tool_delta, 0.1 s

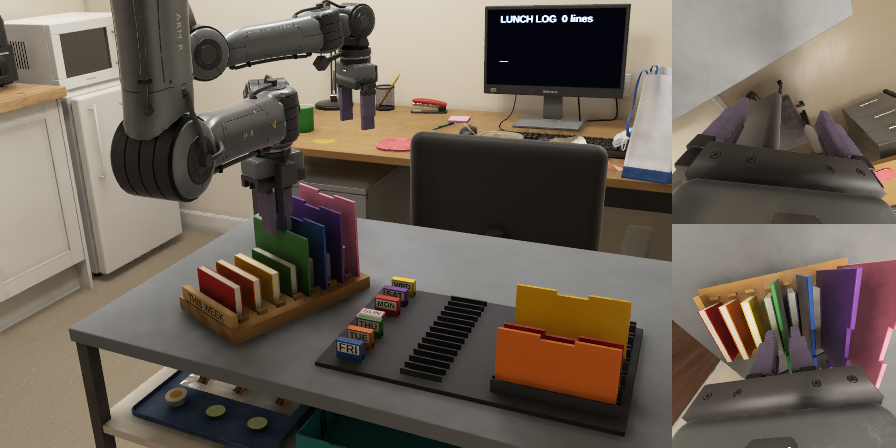R -117 438 1141, 0 100 0, 76 0 65, 20. L 31 362 1563, 0 100 0, -42 0 91, 94. Base. Camera 1410, -1 36 93, 100 4 0

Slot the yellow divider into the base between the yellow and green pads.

R487501480500500499500 L500500500
